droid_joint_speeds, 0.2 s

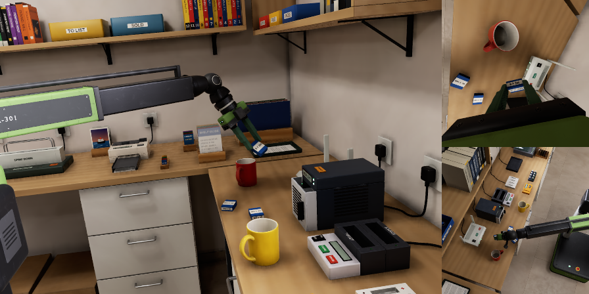R joints 59 289 -22 -68 95, 441 -821 195, -10 -50 -86, 53 -76 38, 39. Torso joints 765. Camera -847 -584 539, 96 -9 -26, -12 -99 -9

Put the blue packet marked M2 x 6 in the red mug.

[0.01, 0.058, 0.34, -0.12, 0.47, 0.68, 0.000]
